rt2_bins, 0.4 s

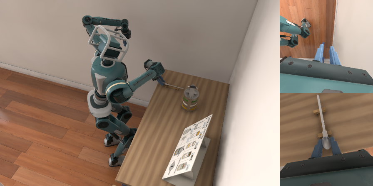R 460 0 35, 47 -39 -79, -64 -77 0, 26. L 267 430 171, 0 0 -100, 75 66 0, 20. Base. Camera -143 -1362 1527, 19 65 -74, 96 -30 -1

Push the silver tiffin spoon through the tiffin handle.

0 122 119 155 128 127 79 254 128 128 128 128 128 128 209 128 128 128
